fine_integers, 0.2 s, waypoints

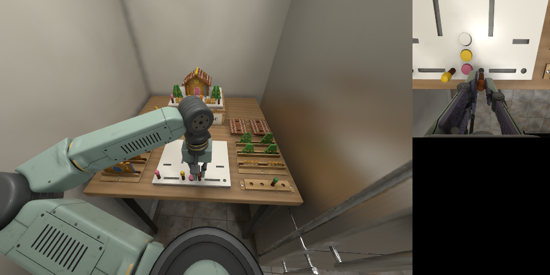R 511 25 79, 0 0 -100, -4 -100 0, 13. Base. Head 0 43. Camera 239 0 504, 73 0 -68, 0 -100 0
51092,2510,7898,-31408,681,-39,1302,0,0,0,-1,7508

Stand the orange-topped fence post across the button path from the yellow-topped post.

51792,2410,7398,-31438,667,-58,901,9,-2,0,-11,7505
